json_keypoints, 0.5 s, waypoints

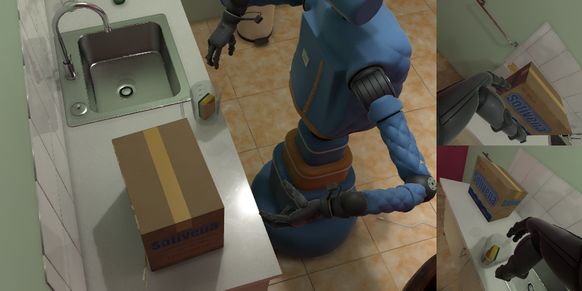R 419 -121 270, 3 7 -100, 86 51 6, 70, tips 17 3 124, 27 90 125, 6 90 124, -13 40 67. L 438 483 298, 49 -84 -25, -75 -55 37, 95, tips 17 9 123, 29 -101 125, 6 -103 124, -13 -40 67. Camera 789 1107 1601, -16 -54 -83, -96 28 0
{"right": {"points": [415.5, -129.2, 390.2, 380.1, -144.2, 267.9, 457.2, -98.2, 273.0], "thumb": [16.6, 3.5, 123.7], "index": [27.5, 89.8, 124.7], "middle": [5.6, 89.9, 124.4], "ring": [-13.1, 40.4, 66.6]}, "left": {"points": [379.6, 583.4, 328.0, 395.1, 451.6, 319.4, 481.4, 514.3, 277.4], "thumb": [16.8, 9.4, 122.8], "index": [28.5, -100.5, 124.7], "middle": [5.6, -103.2, 124.4], "ring": [-13.1, -39.8, 67.0]}}

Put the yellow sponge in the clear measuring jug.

{"done": true}
